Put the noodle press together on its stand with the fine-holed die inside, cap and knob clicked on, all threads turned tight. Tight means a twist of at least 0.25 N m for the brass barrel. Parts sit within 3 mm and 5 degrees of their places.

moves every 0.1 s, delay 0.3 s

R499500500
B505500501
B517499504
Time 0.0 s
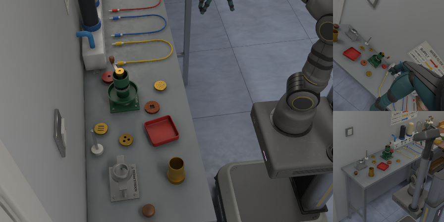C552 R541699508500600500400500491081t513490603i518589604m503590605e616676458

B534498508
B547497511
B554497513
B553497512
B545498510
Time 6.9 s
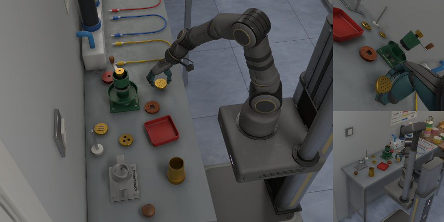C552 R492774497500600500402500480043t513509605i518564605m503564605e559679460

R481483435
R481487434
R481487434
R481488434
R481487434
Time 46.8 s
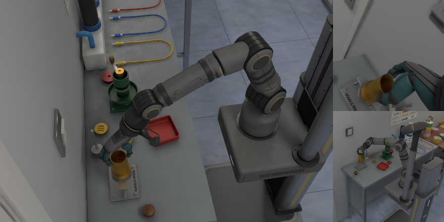C552 R462744395500600500406500465047t511508604i518568605m504567605e556681439

R500499500499434500500
R500498500498438500500t500506500i500494500m500495500e456527506
R500499501498448500500i500494500m500495500
R500499501498464500500t500506500m500495500
R500500501499480500500t500509500i500496500m500499500
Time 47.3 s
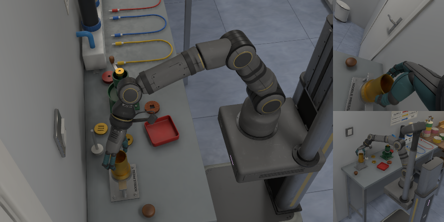C552 R463744395500600501457501410053t513506604i518572605m503572605e546685444

Rt501522497i499488499m500495499
Rt502533492i499480496m500491498
Rt501529493i499482497m500492498
Rt500527494m501490498
R500500500500503500500t499521495i500485497m501492498
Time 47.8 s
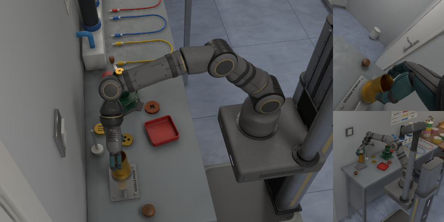C552 R463744396500600500497500400043t514511605i518567605m503567605e535693445

R499500499500517500500t499521496i500486498m501493499
R499500500500533500500t499519496i500488498m500494499
R499500500500549500500i499489498
R499500500500559500500t501518497i499490498m500495499
R498500501500564500500
R498500501500565500500t505520497i498490498
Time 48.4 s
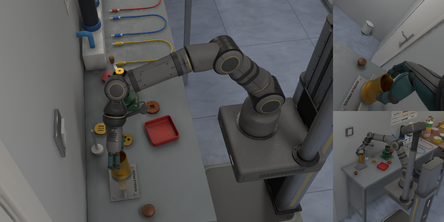C552 R463744395500600500475500403042t512511605i519566605m504566605e539690445

R498499501500564501500t509519497m500494498
R499499500500564501500t512517498i497489499m500494499
R500499499500564501500t515516498
R500499498500565501500t518514499m500496500
R499498498501566501500t516512499i499491499m499498500
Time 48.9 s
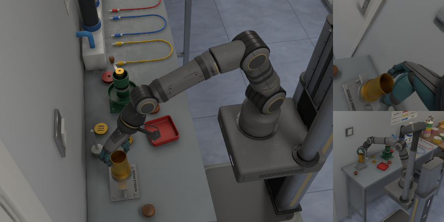C552 R462744396501600501409501459040t503513603i519566605m504565605e554681440

R499498497501567501500t515511500i499492499
R499498498501567501500t513510500i499493499m499500500
R498499499501566501500t509509500i499495499
R499500500501558501500t502504500i499498500m500499500
R500501501501546500500t497501499i500501500m501499500
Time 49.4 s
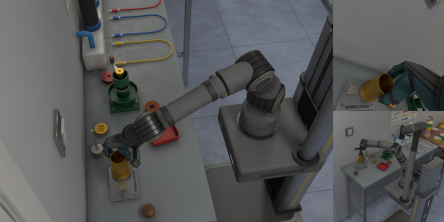C552 R462744396501600499408501539041t507511604i518566606m503564605e555686426

R501501502501529499500t497500499i500502500m501500499
Rt499500500i500502500m500501500
Rt500499500i500503500m500502500
Rt501497500i500505500m500505500
Rt504496500i500505500m500505500
